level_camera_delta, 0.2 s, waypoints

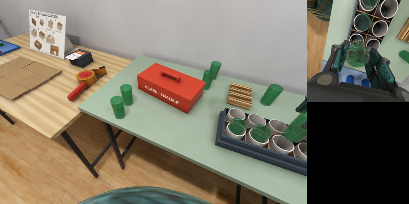R 424 298 244, 0 100 1, 39 -1 92, 49. Base. Camera 497, 0 70 71, 100 0 0

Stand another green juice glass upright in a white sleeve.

R494498497499501501498 B500500500
